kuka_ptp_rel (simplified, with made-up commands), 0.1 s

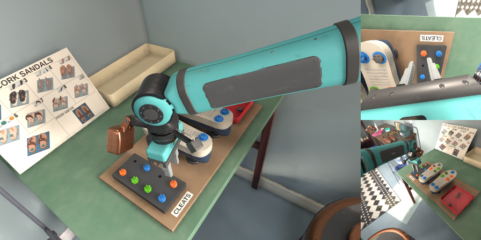R joints -37 10 98 0 72 11, 607 409 106, 0 0 -100, -44 90 0, 32. Camera 280 603 610, 59 -44 -67, -67 -74 -10

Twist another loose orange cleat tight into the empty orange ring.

PTP_REL {A1 -0.09, A2 0.25, A3 0.77, A4 0.00, A5 -1.02, A6 0.09}
